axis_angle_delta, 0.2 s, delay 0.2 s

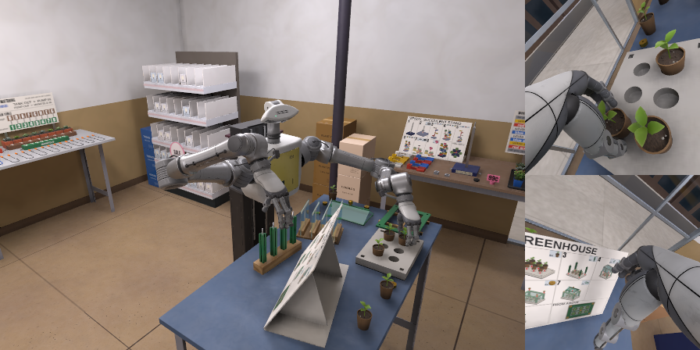R 521 -456 322, 0 0 -100, 98 -20 0, 104, tips 9 -10 133, 25 112 135, 6 113 135, -11 113 131. L 692 120 59, 0 -1 -100, -82 57 -1, 58, tips 13 -14 134, 26 -88 135, 7 -88 135, -11 -44 70. Base. Camera 1210 -1159 851, -68 63 -37, 69 73 -2

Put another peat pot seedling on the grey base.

right position: 0.0 0.0 0.0; thumb: 0.0 0.0 0.0; middle: 0.0 0.0 0.0
left position: 0.0 0.0 3.0; gripper: 5.9; thumb: 0.0 0.1 0.0; index: 0.0 0.0 0.0; middle: 0.0 0.0 0.0; ring: 0.0 0.0 0.1
